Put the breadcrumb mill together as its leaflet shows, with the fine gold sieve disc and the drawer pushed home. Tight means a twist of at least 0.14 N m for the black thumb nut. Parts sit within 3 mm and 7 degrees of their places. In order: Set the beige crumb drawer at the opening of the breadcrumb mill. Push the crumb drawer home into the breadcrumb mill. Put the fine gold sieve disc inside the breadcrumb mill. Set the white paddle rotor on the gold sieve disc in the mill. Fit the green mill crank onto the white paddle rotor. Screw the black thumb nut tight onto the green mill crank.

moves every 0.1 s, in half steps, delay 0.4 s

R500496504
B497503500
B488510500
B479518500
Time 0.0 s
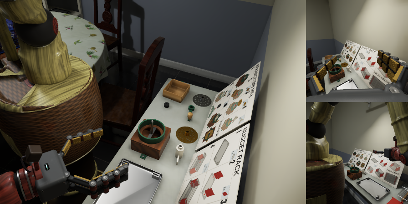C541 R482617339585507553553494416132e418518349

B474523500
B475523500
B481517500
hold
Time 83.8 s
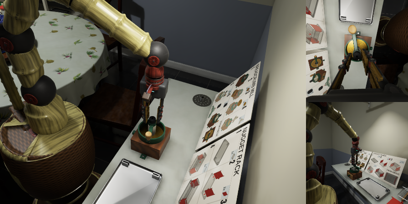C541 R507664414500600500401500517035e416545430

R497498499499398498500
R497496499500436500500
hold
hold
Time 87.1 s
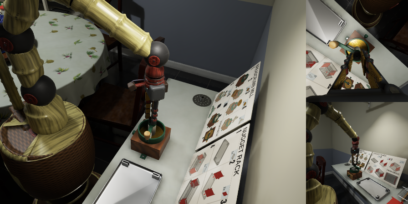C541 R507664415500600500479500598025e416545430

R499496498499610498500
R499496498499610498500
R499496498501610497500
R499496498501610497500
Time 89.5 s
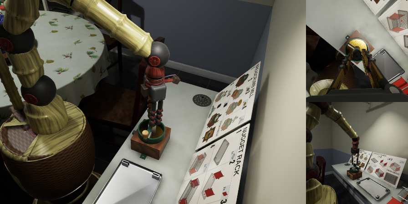C541 R507664414500600500547500412035e416545430

R498496501500396500500
R496498500500396500500
R496496500500396500500
R497496499500396500500
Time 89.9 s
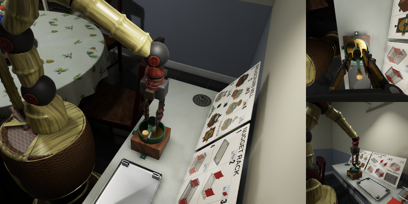C541 R507664414500600500596500471035e416545430

R498496501500396500500
R497498499499396498500
R497498499499396498500
R496496500498396501500
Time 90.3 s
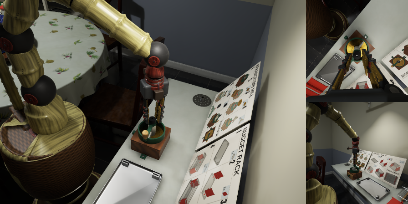C541 R507664415500600500588500547035e416545430

R498496501498402501500
R498496501500438500500
hold
hold
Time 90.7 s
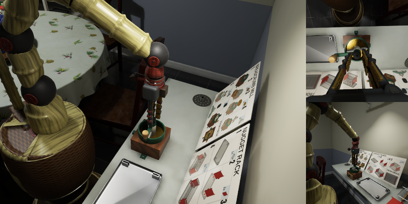C541 R507664414500600500529500596035e416545430

R497496499499500498480
hold
hold
Re511494499
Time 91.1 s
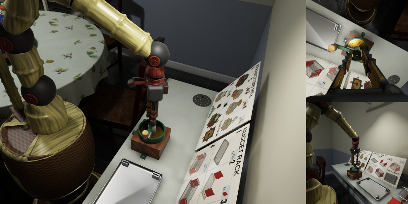C541 R507664414500600500492500600035e416546430

hold
hold
hold
hold
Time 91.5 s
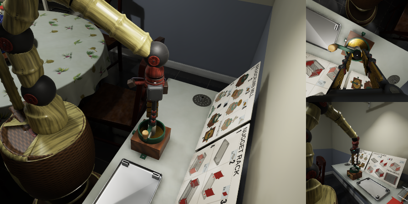C541 R507664414500600500492500600034e416545430

hold
hold
hold
hold
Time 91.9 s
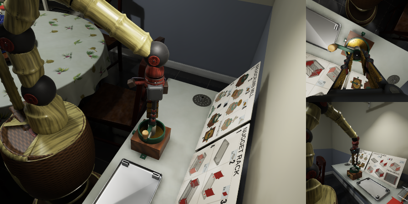C541 R507664415500600500492500600025e416545430

R497498499500546500500
R497498499500592500500
R497498499502608499500
R497498499502610499500
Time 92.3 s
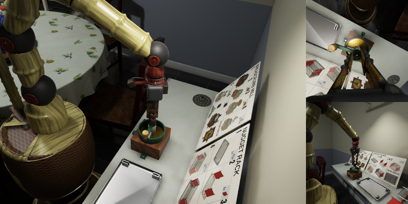C541 R507664415500600500492500600025e416545430

R497498499502610499500
R498498501502608499500
R498498501502608499500
R498498501502610499500
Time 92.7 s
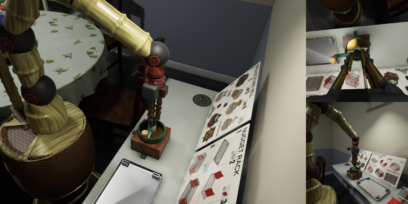C541 R507664414500600500553500585025e416545430

R498498501502610499500
R498498501501610497500
R498498501499610498500
R498498501500610500500
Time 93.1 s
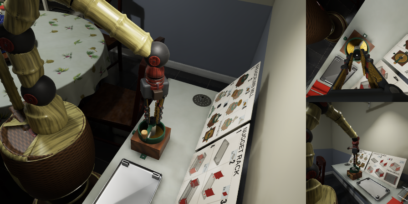C541 R507664414500600500598500519025e416545430

R500498500501612497500
R499498498501604497500
R498496496500566500500
R496496497501526502500
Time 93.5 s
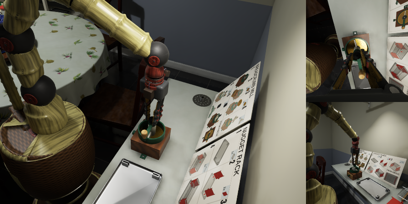C541 R507664415499600500581500442026e416545430

R497496499
R497496499499504498500
hold
R497496499499500498520
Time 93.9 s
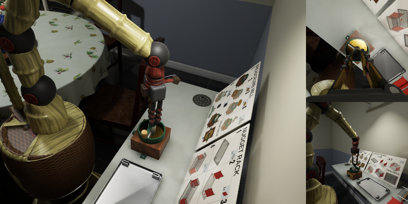C541 R507664415500600500535500407026e416545430

hold
hold
hold
R497496499500498500500
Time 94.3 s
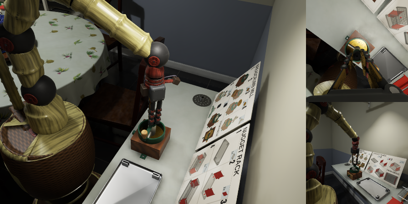C541 R507664415500600500533500405025e416545430

hold
hold
hold
R498496501
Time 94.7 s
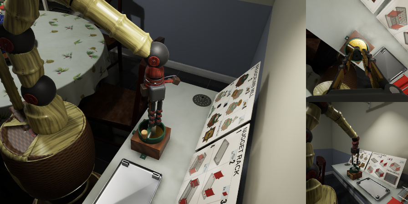C541 R507664414500600500533500406040e416545430

R498482501
R496466500500500500504
R494448501
R489438501500500500518
R484430503
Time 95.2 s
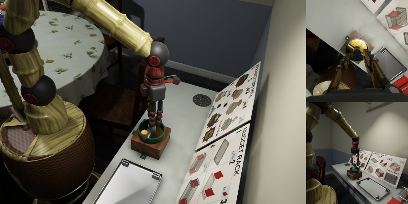C541 R507664414500600500533500406045e416545430

R476426505500500500532
R469426505
R467428504500500500524
R471442505
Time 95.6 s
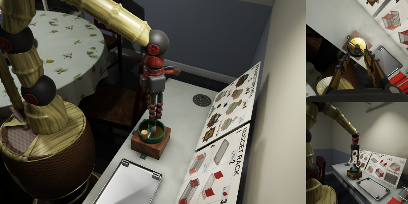C541 R506653415500600500533500406053e411544431

R481460502
R492480502
R496492500
hold
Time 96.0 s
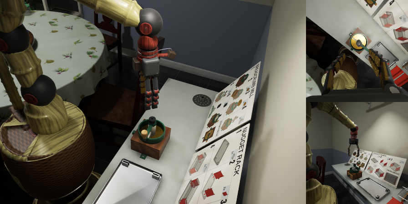C541 R500637416501600500533499406088e401541433

hold
hold
hold
hold
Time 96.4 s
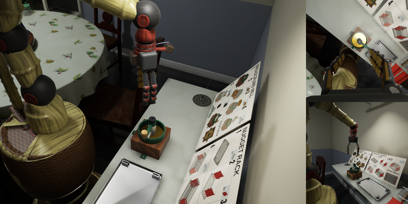C541 R499634416500600500533500406090e398541433

hold
hold
hold
hold
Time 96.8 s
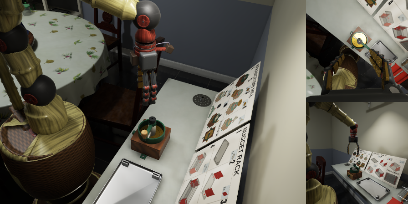C541 R499634416500600500533500406090e398541433

hold
hold
hold
hold
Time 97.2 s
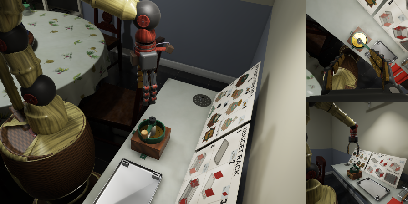C541 R499634416500600500533500406090e398541433

done
